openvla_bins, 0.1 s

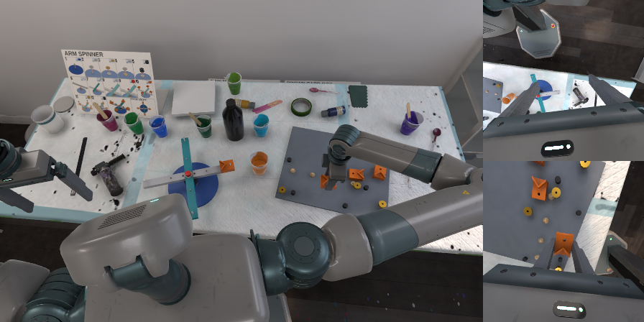R 310 72 1062, 7 50 86, -12 86 -49, 41. L -427 92 695, 7 51 86, -98 19 -4, 128. Base. Camera 1098, -7 -51 -86

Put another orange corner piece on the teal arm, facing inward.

106 126 127 129 135 142 2 128 128 128 128 128 128 255 128 128 128
